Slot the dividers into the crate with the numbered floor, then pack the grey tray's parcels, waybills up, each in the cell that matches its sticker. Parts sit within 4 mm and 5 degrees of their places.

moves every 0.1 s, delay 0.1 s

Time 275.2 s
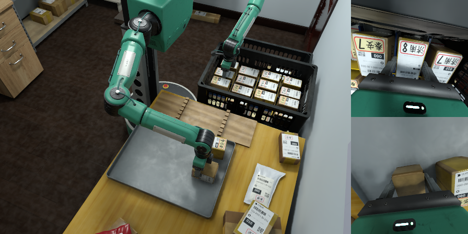C553 R524783393500600499537500593077e440707428 L574800558499600501539499592069e617704628

hold
R499499501500500500496
hold
R500494502 L499494501
R500485502 L499485501
R500473501 L500475501
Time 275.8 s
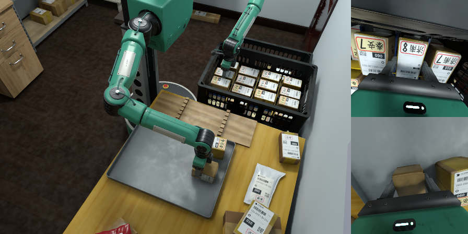C553 R524782394500600500537500593073e440707428 L573798558499600501539499592069e617703628

R500462501500499499500e499497500 L500466501500499500500e500478506
R502454504501492498500e498489500 L499459501499493502500e499476510
R505451509503482497500 L499453499497483504500e499476518
R511454519504475494500 L502451497496475505500e498479521
R518465531505472493500 L504454495496471506500e498483522
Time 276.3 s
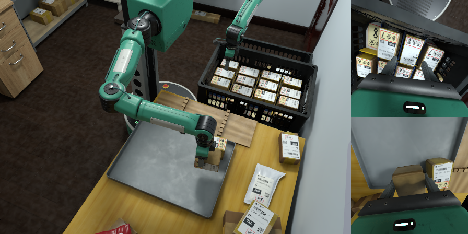C553 R526760396504600503519496598073e437702428 L574777557495600497522504597069e617692634

R523475539504471492500 L505459492496470508500e497487519
R527480545504470491500 L508464489496470509500e497490516
R528483548503470490500 L510469488497470509500e498494513
R528484549503471489500 L511472487498470509500e498493508
R528484550502471489500 L511473487499470510500
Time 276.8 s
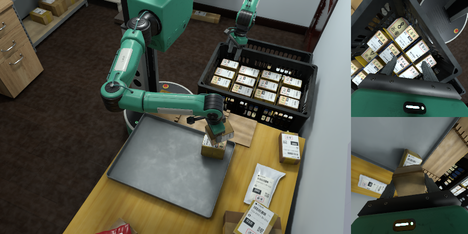C553 R540748419515598515461492592073e440700428 L578756551484598485464508593069e616684645

R528484550501471488500 L511472486499471511500
R529484550501472487500 L511473486500471512500
R528485549500472487500 L511473487500471513500e498493503
R529484549499472486500 L511472487501471514500
R529483549499473485500 L511472487501472514500
